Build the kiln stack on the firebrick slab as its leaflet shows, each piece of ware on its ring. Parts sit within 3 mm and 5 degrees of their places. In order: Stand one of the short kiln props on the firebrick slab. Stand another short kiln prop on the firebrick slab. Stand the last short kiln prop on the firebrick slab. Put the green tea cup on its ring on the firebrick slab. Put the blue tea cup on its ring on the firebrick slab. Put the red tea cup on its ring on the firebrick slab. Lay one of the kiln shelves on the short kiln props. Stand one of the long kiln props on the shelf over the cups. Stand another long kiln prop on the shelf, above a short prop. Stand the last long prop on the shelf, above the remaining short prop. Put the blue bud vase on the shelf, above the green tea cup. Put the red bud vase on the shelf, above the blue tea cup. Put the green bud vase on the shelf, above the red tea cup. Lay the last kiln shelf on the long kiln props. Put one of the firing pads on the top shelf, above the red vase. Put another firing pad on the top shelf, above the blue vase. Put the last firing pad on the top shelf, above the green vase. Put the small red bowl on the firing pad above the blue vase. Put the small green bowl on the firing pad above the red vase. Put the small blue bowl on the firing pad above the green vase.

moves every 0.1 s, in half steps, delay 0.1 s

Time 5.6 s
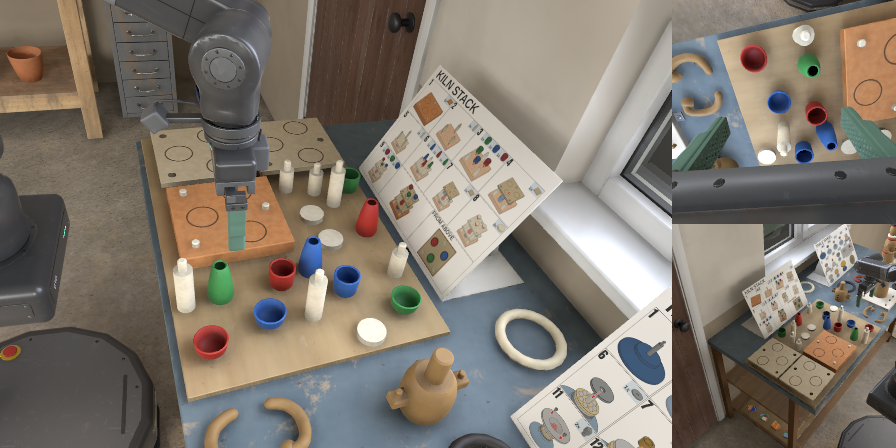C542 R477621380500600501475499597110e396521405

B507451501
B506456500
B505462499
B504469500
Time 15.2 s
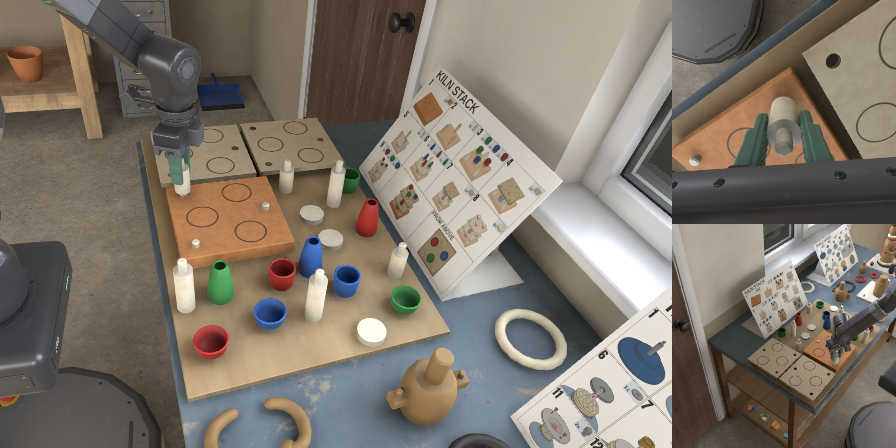C542 R440660451500600500513500599029e401526414

R499510498
R501508497
R499504498500500500514
hold
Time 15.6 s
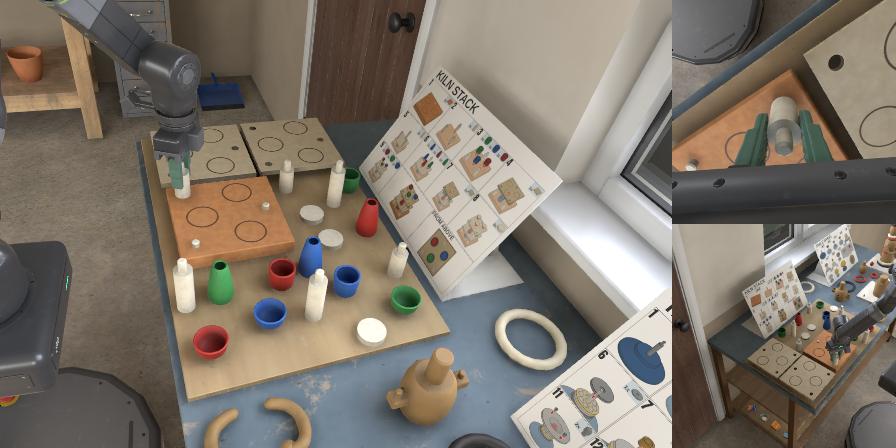C542 R440663451500600500513500599029e402527416

hold
hold
hold
R502500499
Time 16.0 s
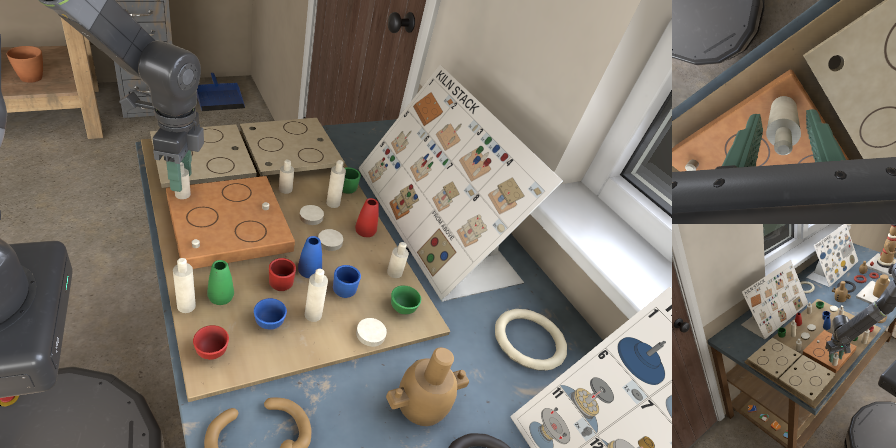C542 R440663451500600500513500599043e402527416

R502498499
R499490498
R499476498
R502456499
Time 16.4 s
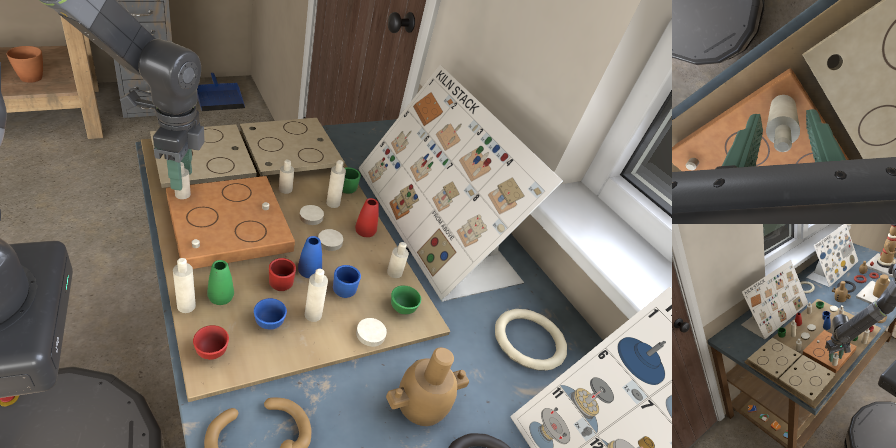C542 R440661451500600500513500599043e402527416

R508440502500502500500
R526440508
R545448517500504500500
R566466529500506500500
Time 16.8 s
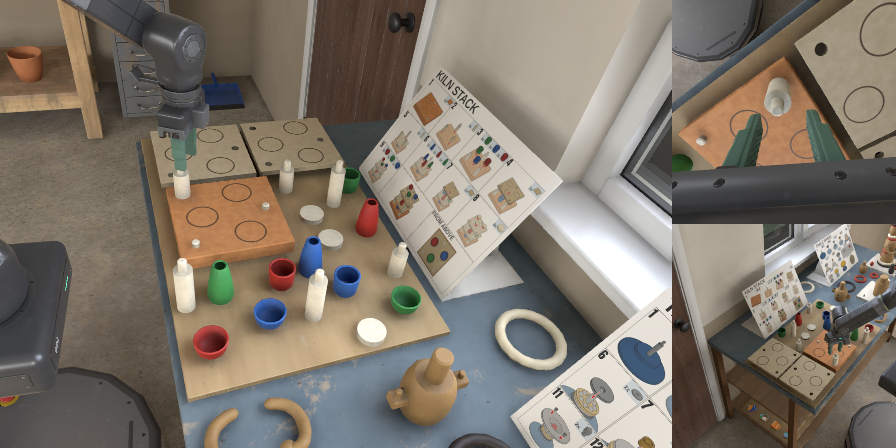C542 R444649453500600500514500599043e399524409

R581484536500506500503
R590500538500508500500
R591510539500508500500
R590514538502508499500
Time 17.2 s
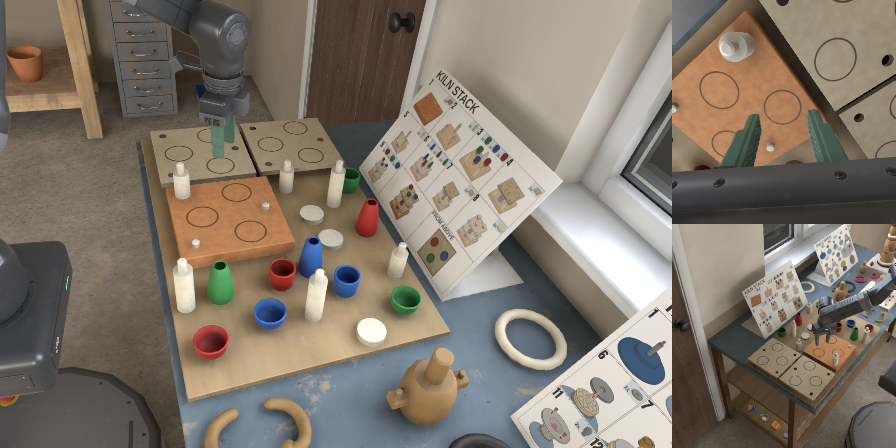C542 R462647461499600500520500598046e407527414

R590516538502506499500
R584516536501506497500
R578518533499506498500
R564518525
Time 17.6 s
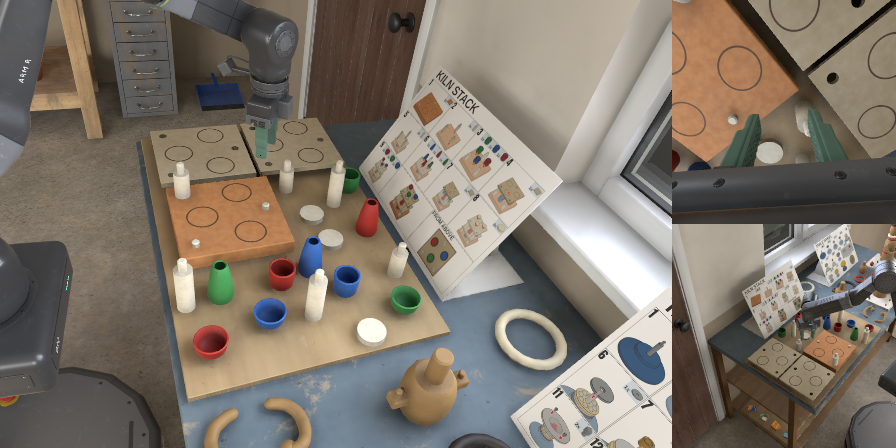C542 R482651469499600500525500597046e420536423

R549518520502502499500
R525516511
R509514504
hold
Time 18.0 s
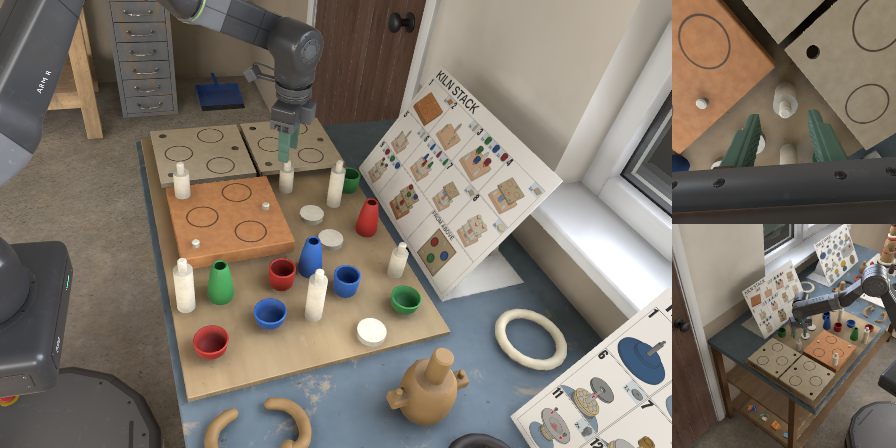C542 R491655473499600500526500597046e428544428

hold
R498498497
hold
R499500498
R499506498
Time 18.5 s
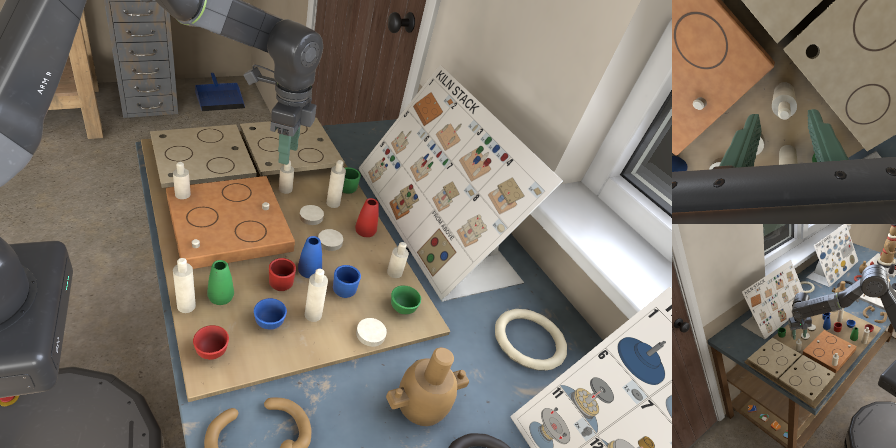C542 R491656473500600500526500597046e428544429

R499516498
R498534497
R496548498
R497550499
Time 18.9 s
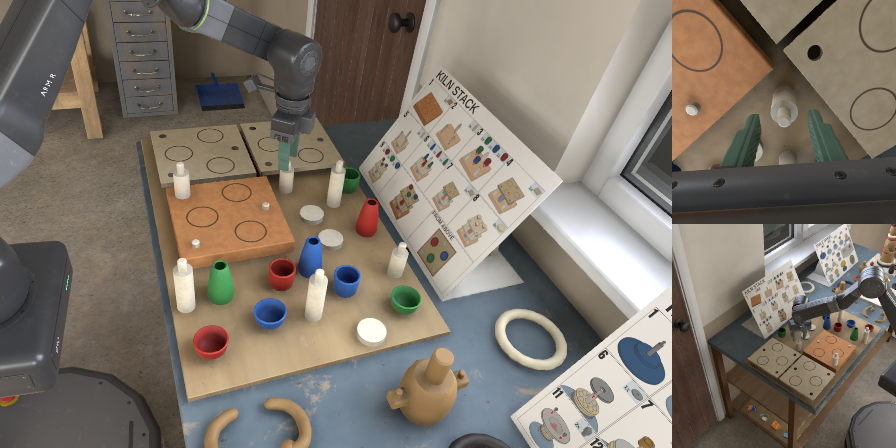C542 R491661473500600500526500597046e430546430

R500542500
R499530498
R498516497
R498506497
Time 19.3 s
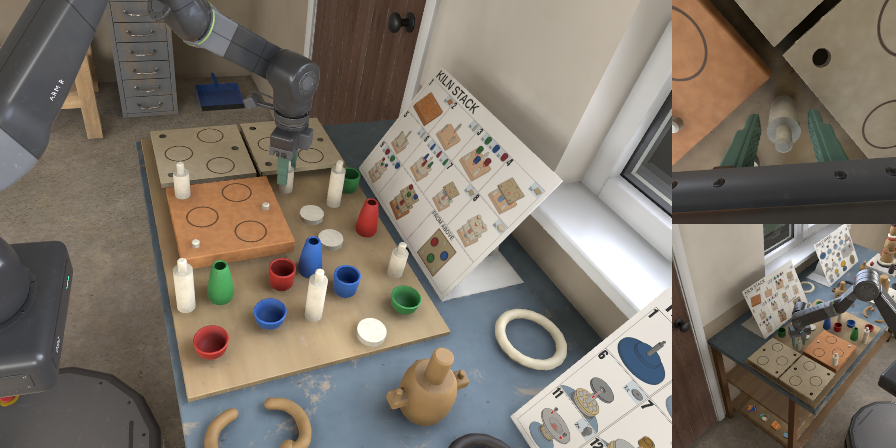C542 R491670473500600500526500597046e432550433

hold
hold
R499498498500498500478
hold
R499498498500500500500
